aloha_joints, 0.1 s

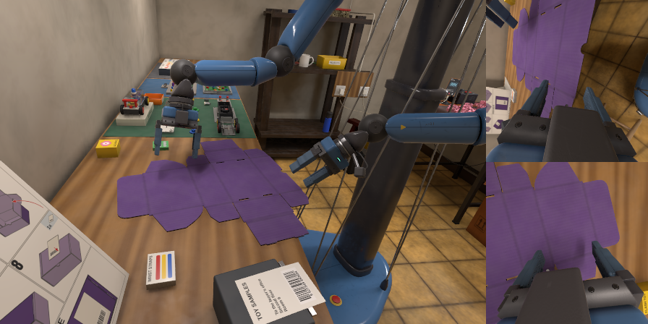R joints -6 28 63 23 -77 -84, 644 -73 70, 20 41 -89, 98 -8 18, 94. L joints -39 -37 116 -24 -36 -43, 322 84 39, 68 -26 -68, -71 0 -71, 71. Torso joints 756. Base. Camera 752 641 441, -35 -80 -48, -93 37 7
[-0.689, -0.646, 2.026, -0.412, -0.630, -0.756, 0.75, -0.098, 0.490, 1.107, 0.410, -1.351, -1.471, 1.00, 0.756, 0.000, 0.000, 0.000]

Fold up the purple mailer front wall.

[-0.684, -0.646, 2.027, -0.402, -0.628, -0.769, 0.75, -0.097, 0.490, 1.108, 0.410, -1.351, -1.470, 1.00, 0.756, 0.000, 0.000, 0.000]
